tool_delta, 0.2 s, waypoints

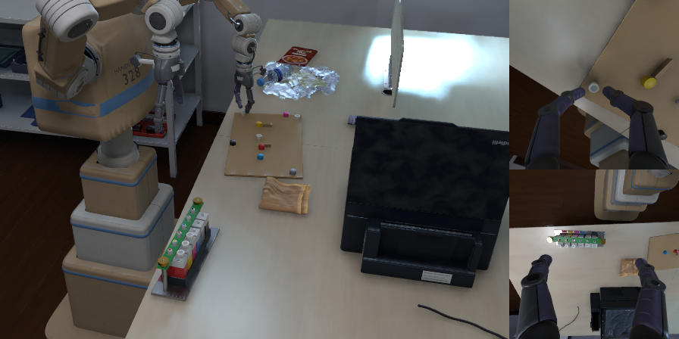R -187 708 1331, 0 100 0, 25 0 97, 126, tips 0 -74 146, 0 74 147. L -17 1052 2028, 0 100 0, 53 0 -85, 26, tips 0 21 146, 0 -22 147. Base. Camera 1094, 1 55 84, 100 -2 0

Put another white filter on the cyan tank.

R500500500t500500500i500500500 L500500513500500499501i500499500 B500500500
